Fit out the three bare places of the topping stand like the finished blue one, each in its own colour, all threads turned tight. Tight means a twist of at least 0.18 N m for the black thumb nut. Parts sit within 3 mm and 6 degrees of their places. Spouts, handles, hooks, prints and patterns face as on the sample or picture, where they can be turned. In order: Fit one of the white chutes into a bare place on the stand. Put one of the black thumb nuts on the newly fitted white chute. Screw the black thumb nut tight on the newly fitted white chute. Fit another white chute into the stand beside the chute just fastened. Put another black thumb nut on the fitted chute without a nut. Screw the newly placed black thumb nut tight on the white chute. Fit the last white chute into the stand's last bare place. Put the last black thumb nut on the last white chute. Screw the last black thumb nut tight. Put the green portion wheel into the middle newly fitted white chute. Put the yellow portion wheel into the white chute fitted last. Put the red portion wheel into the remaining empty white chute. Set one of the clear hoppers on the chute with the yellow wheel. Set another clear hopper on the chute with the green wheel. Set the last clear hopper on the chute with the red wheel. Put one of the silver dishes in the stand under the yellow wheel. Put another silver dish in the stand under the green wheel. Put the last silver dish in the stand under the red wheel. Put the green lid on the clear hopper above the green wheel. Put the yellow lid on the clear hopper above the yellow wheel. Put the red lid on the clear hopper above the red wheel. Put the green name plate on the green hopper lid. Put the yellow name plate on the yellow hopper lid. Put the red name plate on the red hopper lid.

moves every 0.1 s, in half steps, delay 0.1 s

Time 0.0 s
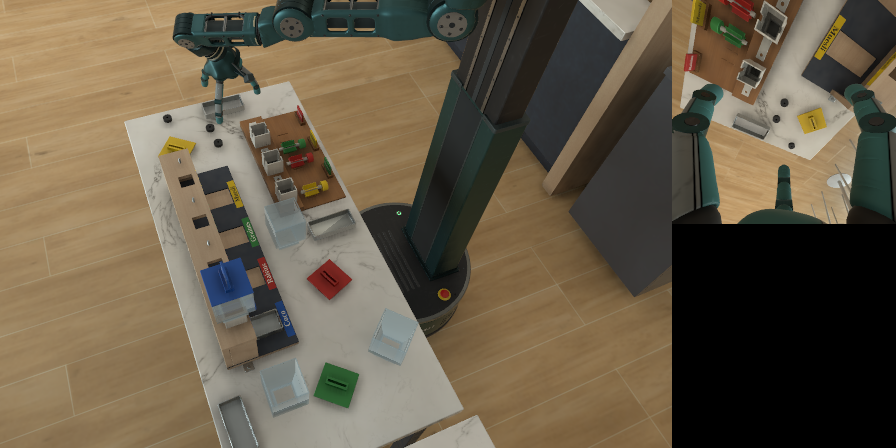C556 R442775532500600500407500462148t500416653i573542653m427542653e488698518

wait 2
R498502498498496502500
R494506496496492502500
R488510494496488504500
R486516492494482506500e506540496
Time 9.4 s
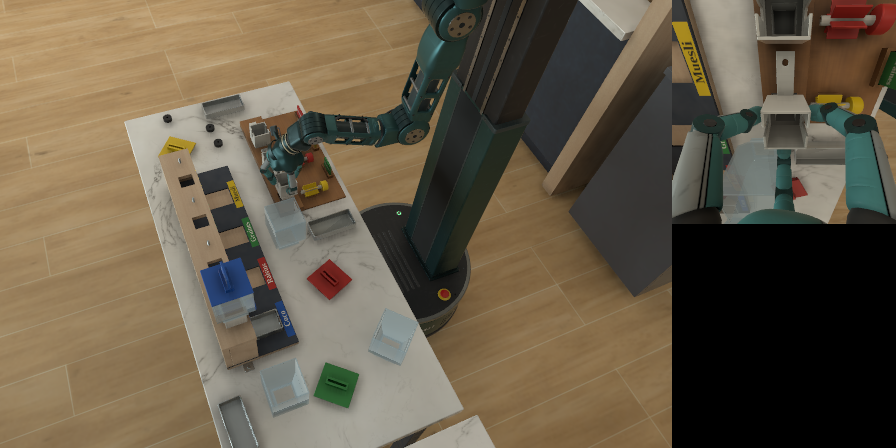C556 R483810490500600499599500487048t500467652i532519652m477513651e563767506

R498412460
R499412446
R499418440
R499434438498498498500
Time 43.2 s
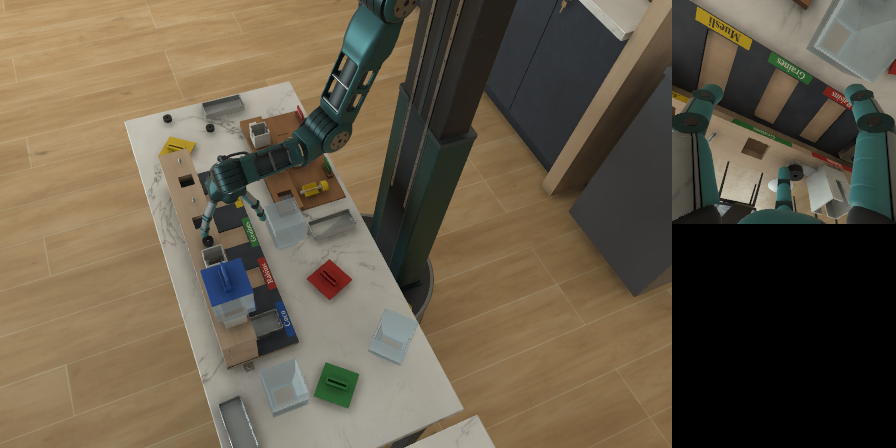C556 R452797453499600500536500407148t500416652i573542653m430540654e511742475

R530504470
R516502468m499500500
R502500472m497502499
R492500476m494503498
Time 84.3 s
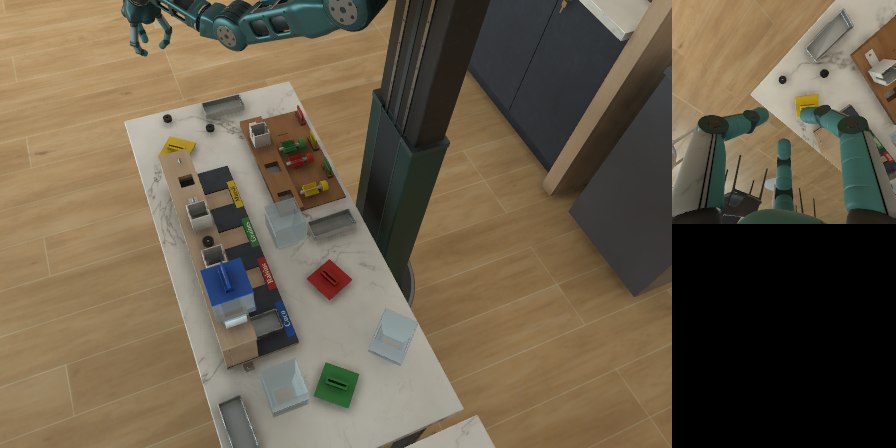C556 R387763566500600499562500421044t500470652i526515652m474515653e454710520

hold
hold
hold
hold
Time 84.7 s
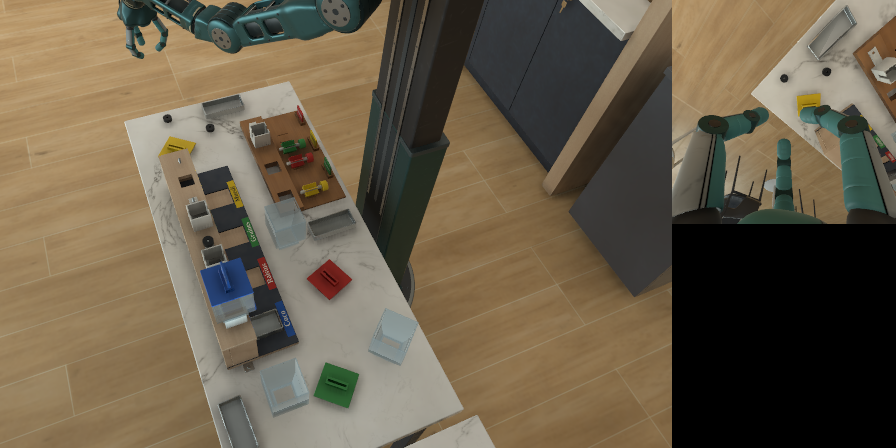C556 R385763565501600500562499421044t500470652i526515652m474515653e454710520

hold
R496504498
R496510498e500508500
R500518500e500518500
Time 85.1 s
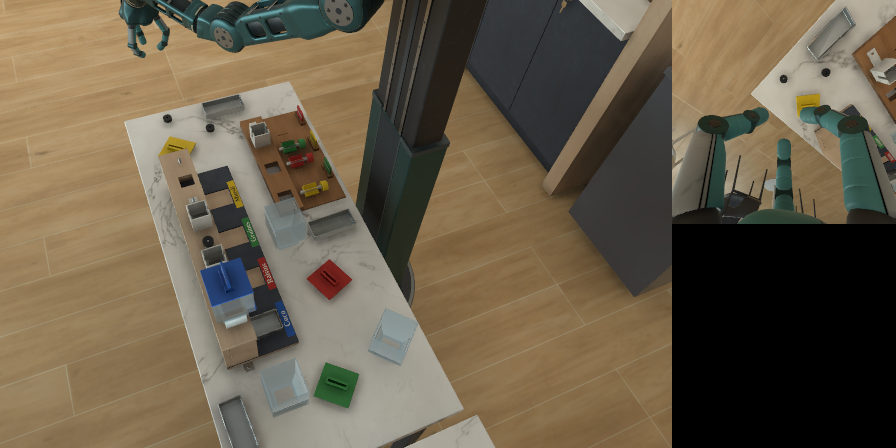C556 R385764565501600500562499421044t500470652i526515652m474515653e454710520

R502526500e500530500
R502536500e500538500
R500544500e500542500
R498552500e500544500
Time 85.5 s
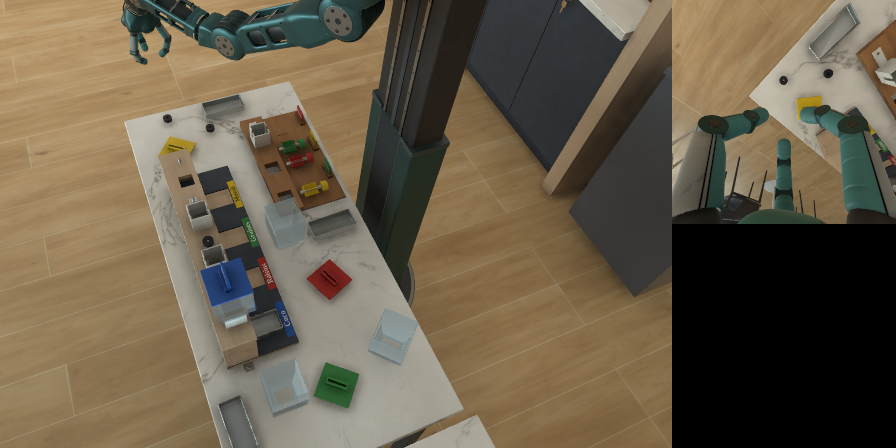C556 R385773566500600500562499421044t500470652i526515652m474515653e454718520

R498554500e500544500
R500548500e500544500
R502544500e500544500
R502540500e500544500
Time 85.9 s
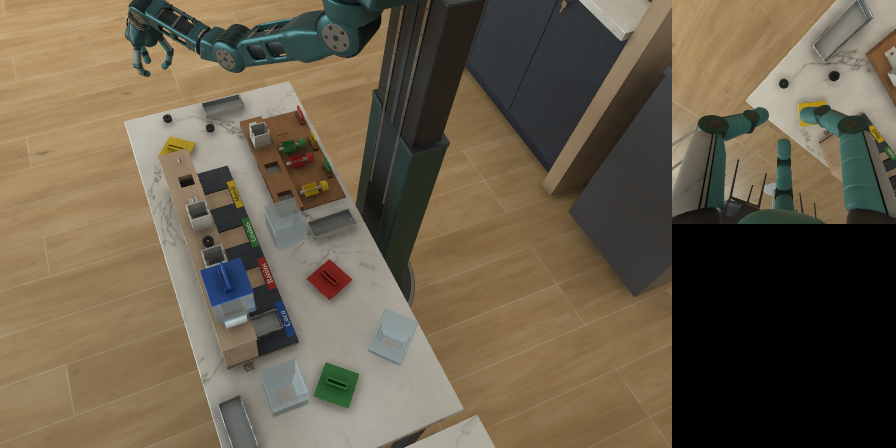C556 R385784566501600500562499421044t500470652i526515652m474515653e454727520

R500540500e500542500
R500542500e500542500
R500542498e500542500
R500540500e500542500
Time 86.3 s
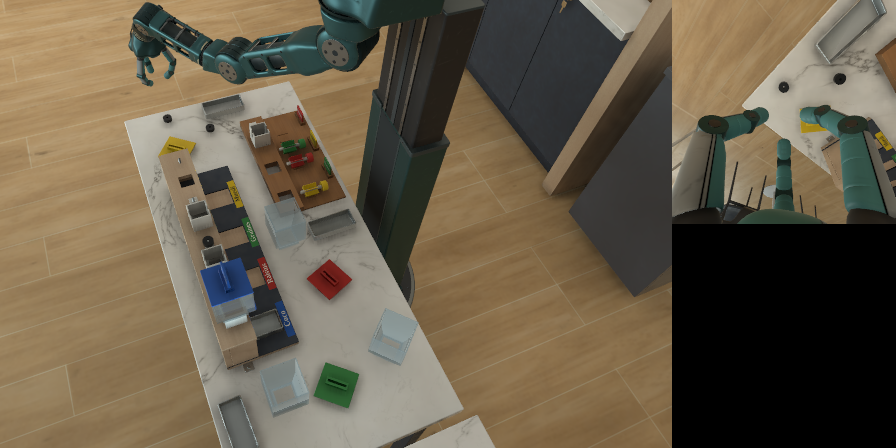C556 R385793565501600500562499421044t500470652i526515652m474515653e454736520

R500540500e500542500
R500542500e500542500
R500542500e500542500
R500540500e500542500
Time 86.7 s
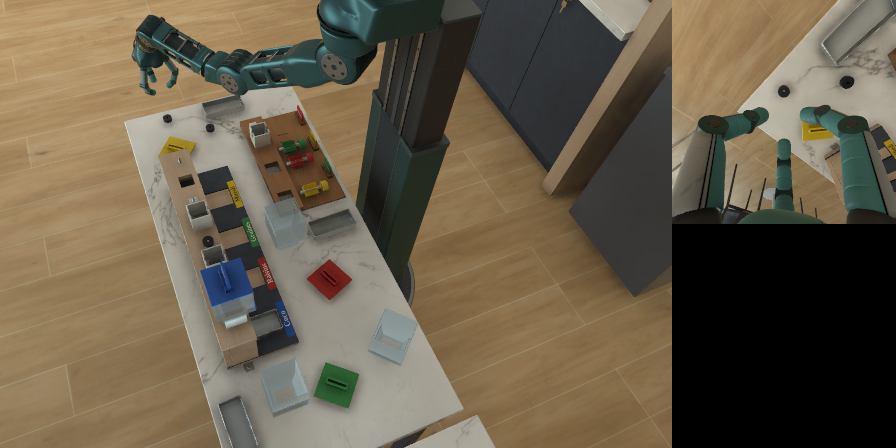C556 R385802566501600500562499421044t500470652i526515652m474515653e454745520

R500542500e500542500
R500542498e500542500
R500540498e500542500
R500540500e500542500
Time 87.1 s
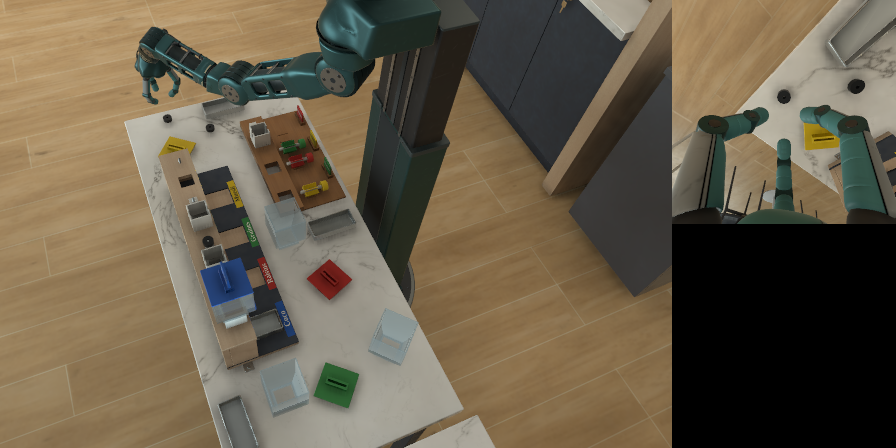C556 R385810565500600500562499421044t500470652i526515652m474515653e454754520

R500542500e500542500
R500542500e500542500
R500540500e500542500
R500538500e500542500
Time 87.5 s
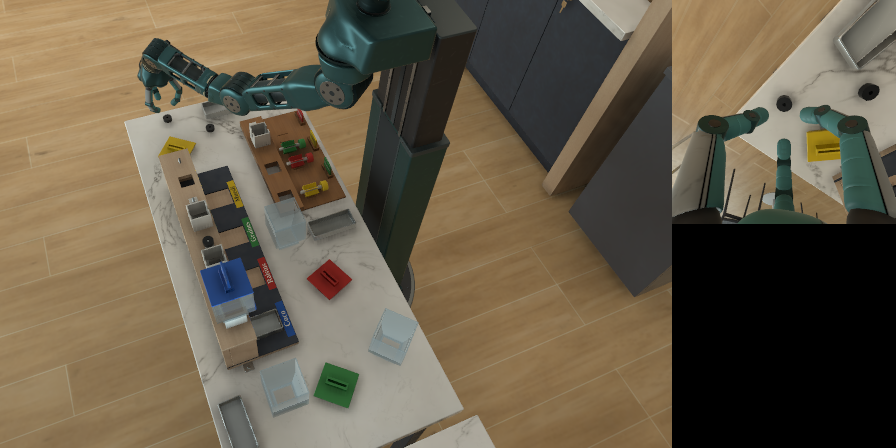C556 R385818565501600500562499421044t500470652i526515652m474515653e454763520

R500532500e500542500
R500522500e500532500
R500510500e500516500
hold
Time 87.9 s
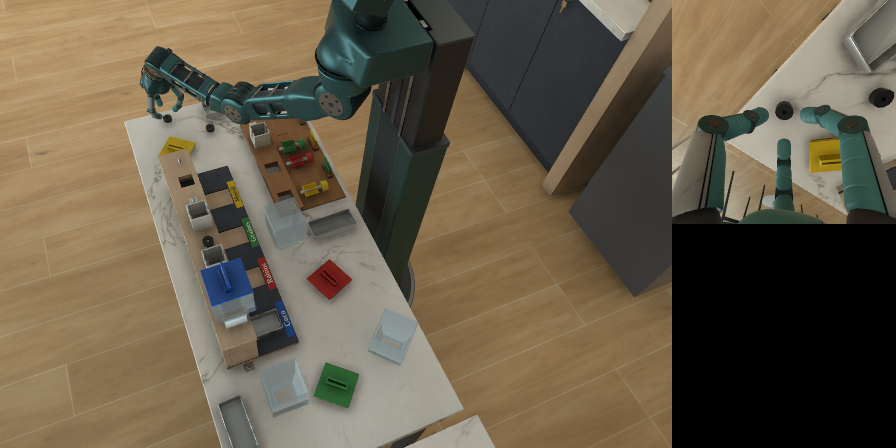C556 R385823566501600500562499421044t500470652i526515652m474515653e454770520

hold
hold
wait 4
R502516500
R504532500
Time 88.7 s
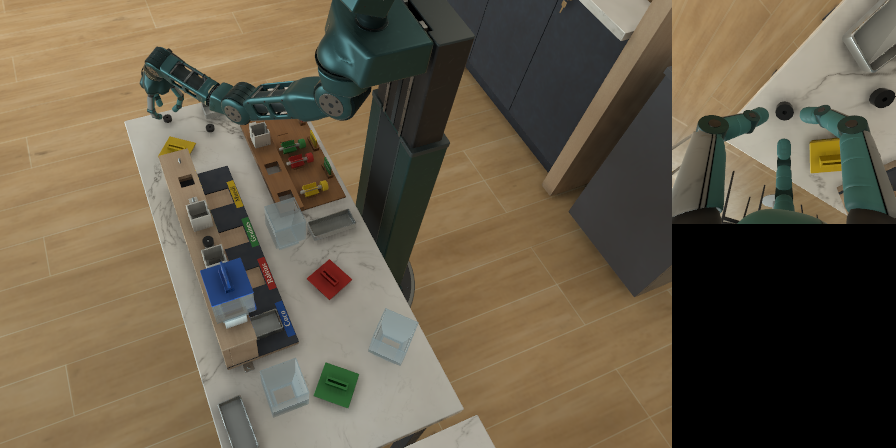C556 R385824566500600500562500421044t500470652i526515652m474515653e454770520

R504540500
R500536500
R500528500
R500520500
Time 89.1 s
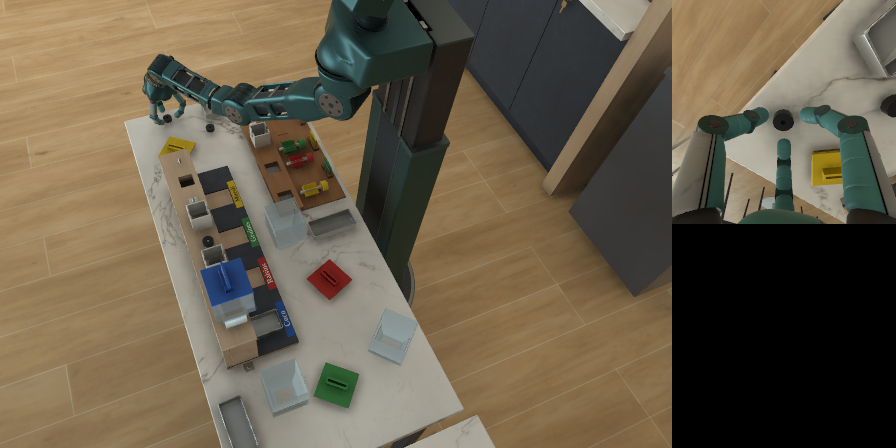C556 R386832566501600499562499421044t500470652i526515652m474515653e454770520

R502512500
R500504500
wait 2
Rt500505500i496498500m505497500
hold
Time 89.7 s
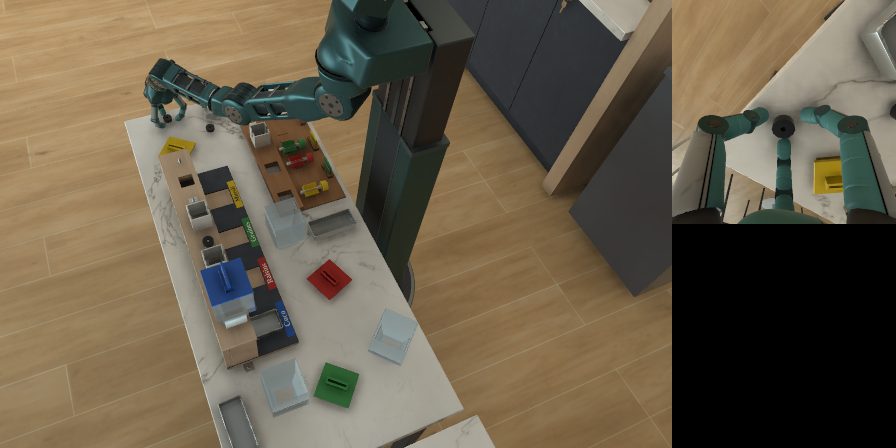C556 R386833566500600500562499421042t500471652i526515652m474515653e454770520

Rt500505500
Rt500505500i496498500m505497500
Rt500505500i496498500m505497500
Rt500505500i496498500m505497500
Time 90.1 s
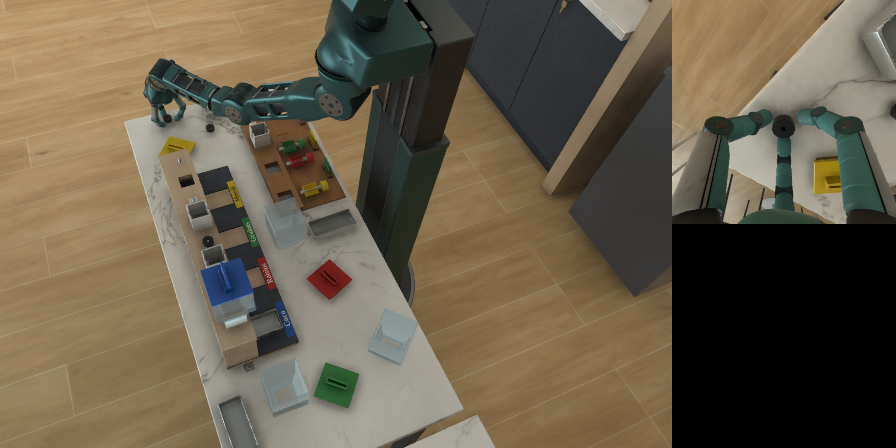C556 R386833566500600500562499421031t500477652i522513652m479512653e454770520

Rt500505500i496498500m505497500
Rt500505500i496498500m505497500
Rt500501500i499499500m501499499
Rt500504498i495497498m506496497
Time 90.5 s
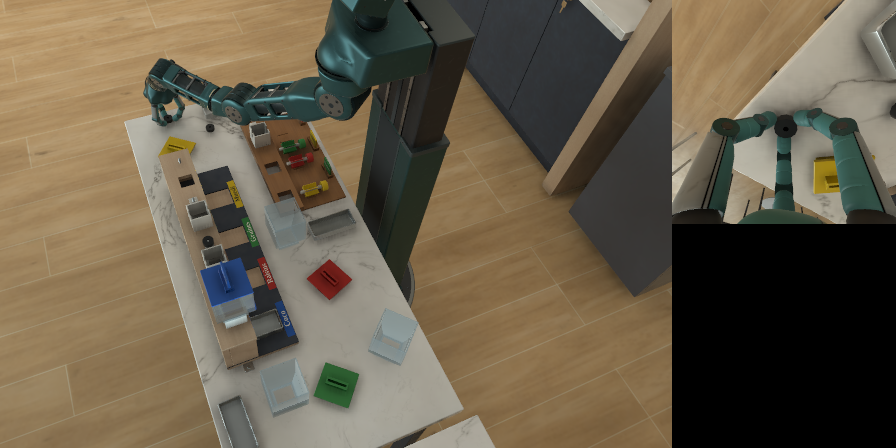C556 R386833565500600499562499421024t500481653i519511653m483510654e454770520

Rt500508496i490494495m511493494
Rt500511495i486492493m515491492
hold
hold
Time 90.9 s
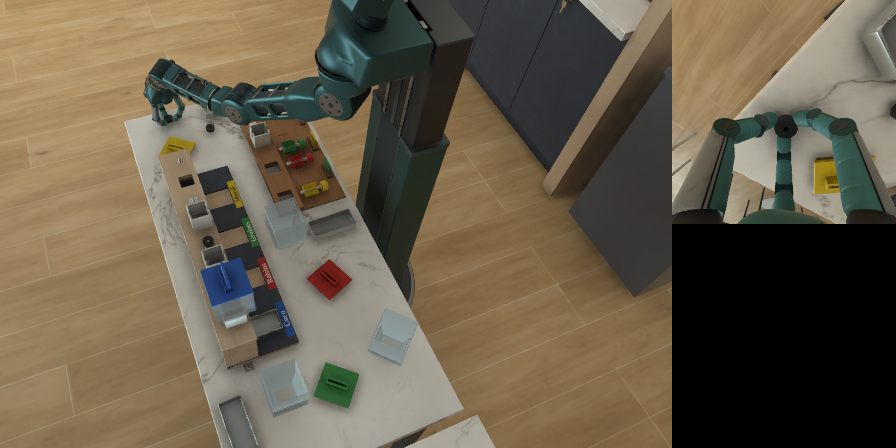C556 R386833566501600500562499421021t500483652i518511652m484509652e454770520

R500496500
R500486500e502490498
R500472500e502474498
R500456500e502464498
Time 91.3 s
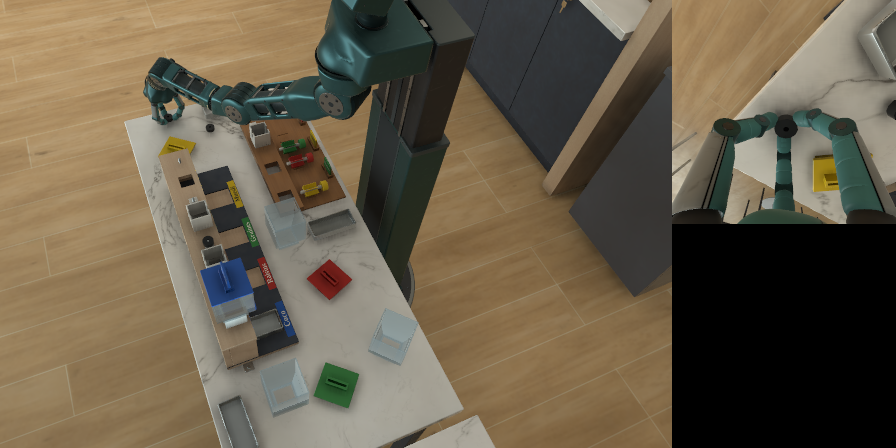C556 R386830566501600500562499421021t500483652i518511652m484509652e454768520

R500450500e502462498
R500456500e502462498
R500462500e500462500
R500466500e500462500
